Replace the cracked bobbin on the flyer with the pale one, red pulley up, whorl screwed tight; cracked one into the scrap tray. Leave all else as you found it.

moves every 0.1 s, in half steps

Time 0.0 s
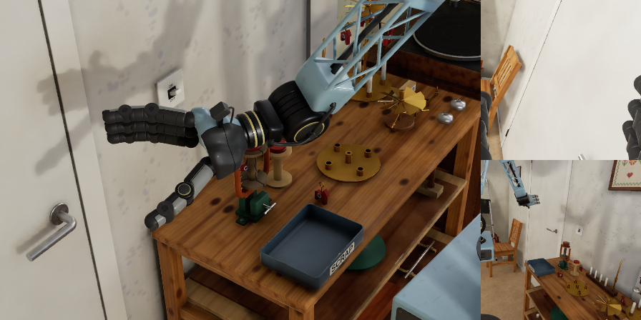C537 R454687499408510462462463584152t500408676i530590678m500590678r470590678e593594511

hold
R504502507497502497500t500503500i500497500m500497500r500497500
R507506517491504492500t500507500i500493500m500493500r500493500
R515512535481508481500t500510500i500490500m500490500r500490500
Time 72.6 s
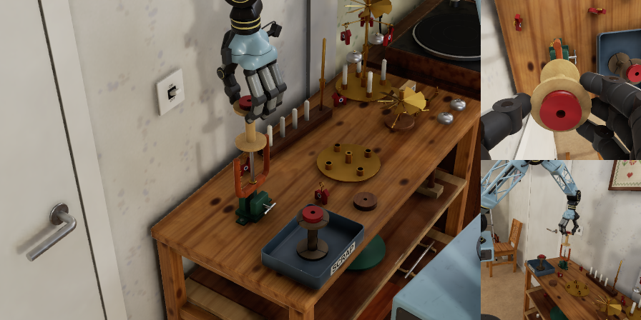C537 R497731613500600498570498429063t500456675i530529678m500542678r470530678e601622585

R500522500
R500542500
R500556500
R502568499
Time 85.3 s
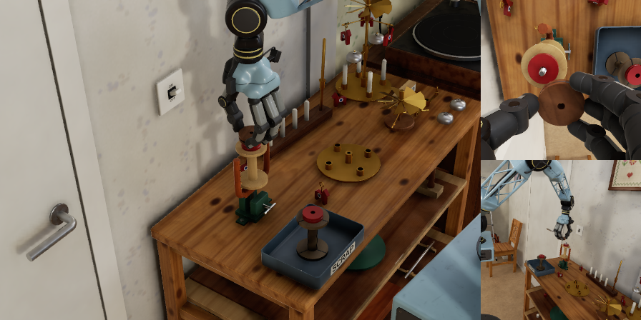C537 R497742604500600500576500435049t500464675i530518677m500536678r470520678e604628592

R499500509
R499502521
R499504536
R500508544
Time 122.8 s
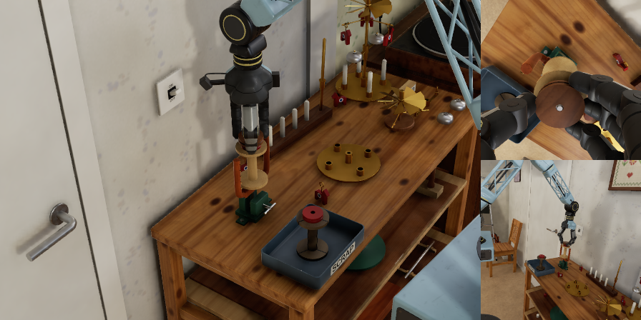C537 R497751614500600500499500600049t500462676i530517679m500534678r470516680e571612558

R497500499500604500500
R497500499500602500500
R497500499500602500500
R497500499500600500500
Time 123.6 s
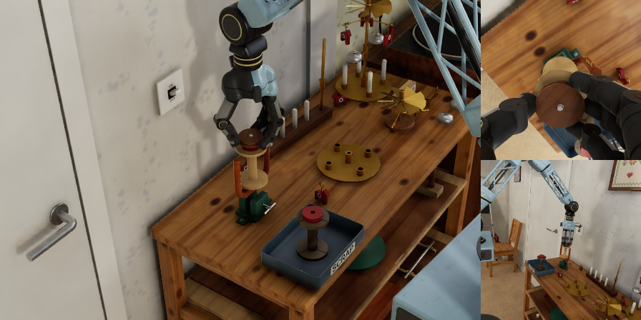C537 R497751613500600500597500525049t500462676i530517679m500534678r470516680e562612549

R496500501500552500500
R497500499500554500500
R499500496501554502500i500489495m500484496r500477490
R499500496501554502500i500492496r500474489
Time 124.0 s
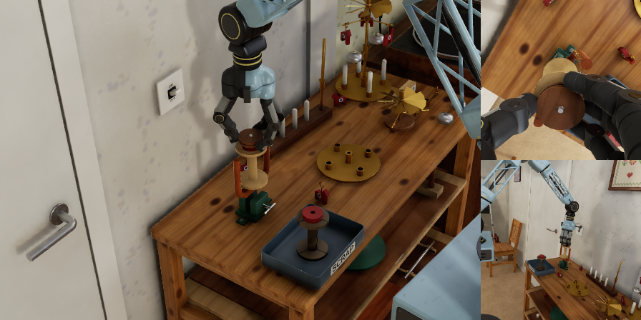C537 R497751614500600500599500490049t500463676i530510677m500535678r470522681e560612547

R498498494500540500500t500529491i500495498r500472489
R498498494500520500500
Ri500501500m500483496
hold
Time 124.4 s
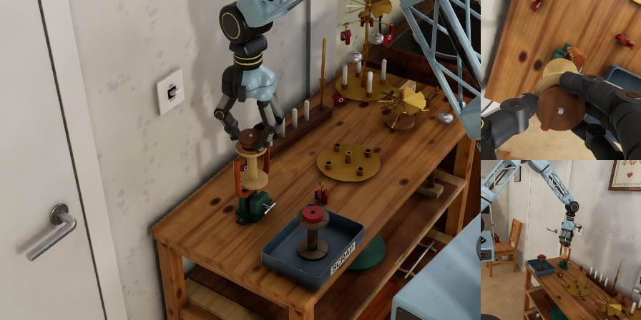C537 R497751614500600500596500474048t500463676i530507676m500535678r470522681e558612546

hold
Rt500489500i500508500m500511500r500509500
Rt500482499i500507499m500512500
Rt500480499m500512500r500508499
Rt500488500i500507499r500509500
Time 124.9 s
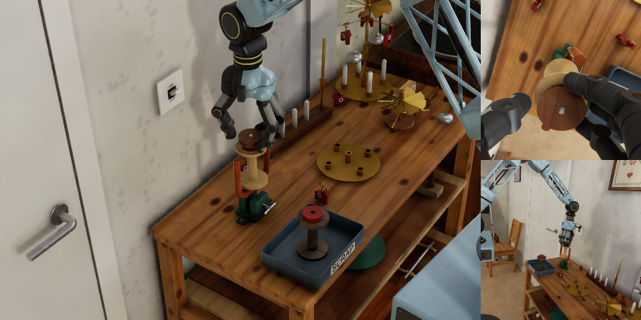C537 R497751614500600500596500473071t500451676i530511675m500545678r470530681e558612545

Rt500501500i500508499m500499500r500504500
Rt500508501i500509501m500497500r500500501
Ri500512502m500496500r500497500
Rt500506500i500515504r500497500
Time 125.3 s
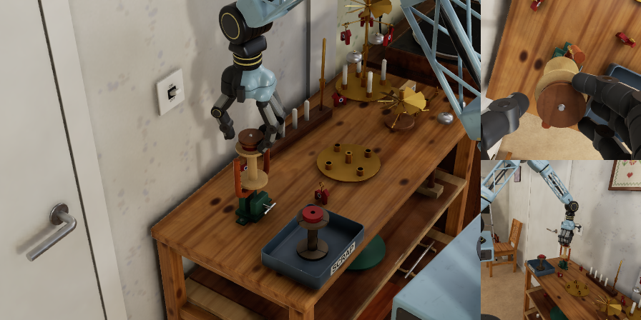C537 R497751614500600500596500472069t500452676i530522675m500545678r470533681e558612545

Rt500503500i500515503r500498500
Rt500501500i500510502r500499499
Rt500499500i500502501m500501500r500501499
Ri500498500r500501498
hold
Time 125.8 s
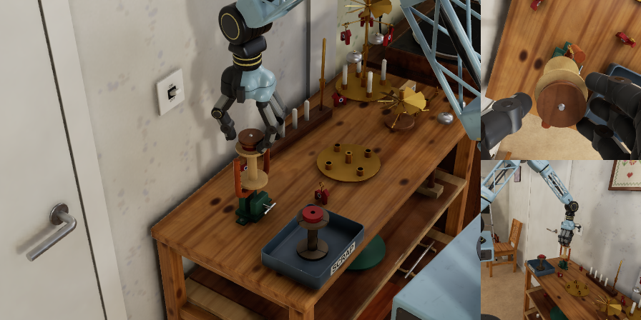C537 R497751613500600500596500473066t500454676i530535679m500544678r470531680e558612545

R500496500t500501500i500508500m500498500r500511499
R500490500t500498500i500512500m500501500r500514499
R502478499t500494500i500514500m500505500r500516499
R502466499t500491500i500513500m500509500r500513499
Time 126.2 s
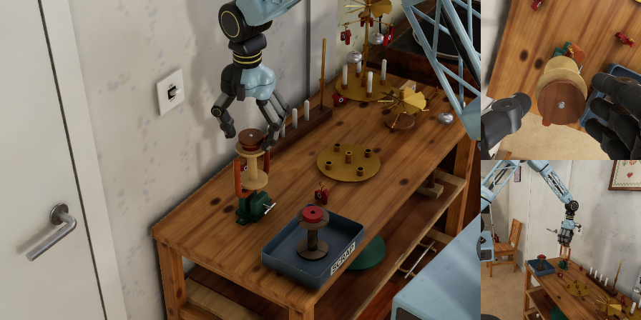C537 R497749613500600500596500473069t500453676i530544678m500545678r470544678e559611544

R508454493503498503500t500489500i500512500m500511500r500512500
R516444484508496506500t500488500i500512500m500512500r500512500
R531440471512492511500t500488500i500512500m500512500r500512500
R540440462518488515500t500489500i500510500m500511500r500511500
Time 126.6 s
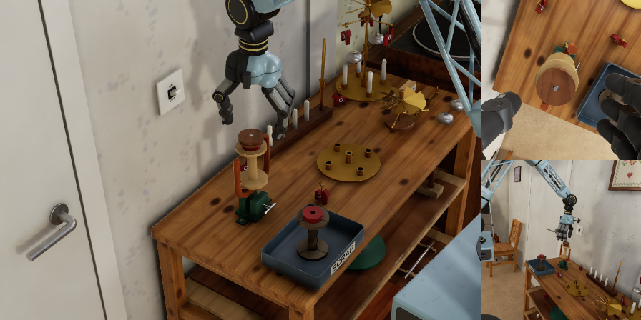C537 R500739611496600505597505476095t500440676i530559679m500559678r470559678e568605537

R547444457521488519500
R550444454521486520500
R552446452521486520500
R550448454523486518500
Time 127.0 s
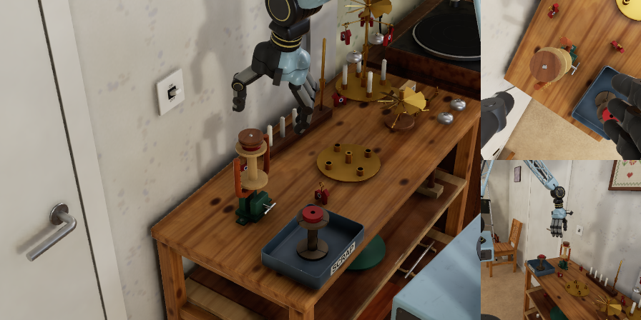C537 R508729603483597517597520485109t500434676i530565679m500566678r470565678e590595522

R549450455522488516500
R539460464517490513500
R528472476509492510500
R513486489504496505500
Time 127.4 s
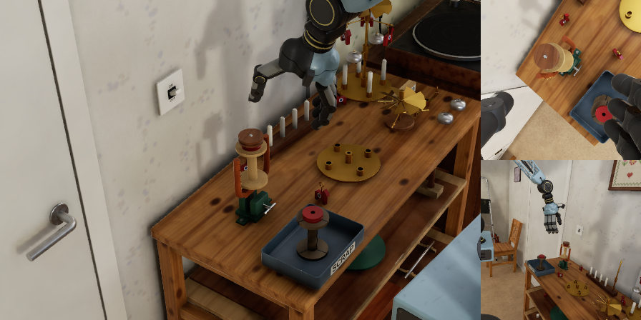C537 R517719595469591528595533497109t500433676i530565679m500566678r470566678e608592510

hold
R498500501500500500500
hold
hold
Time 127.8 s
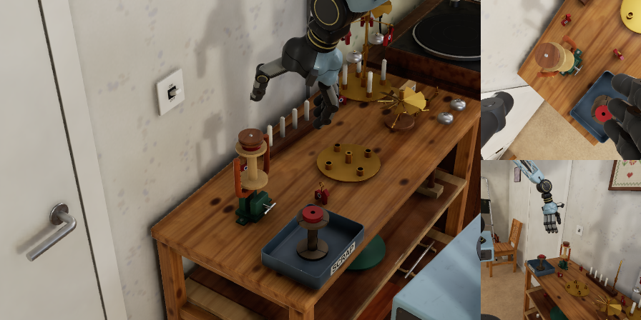C537 R517719595469591528594533498109t500433676i530565679m500566678r470566678e610592509

hold
hold
hold
hold
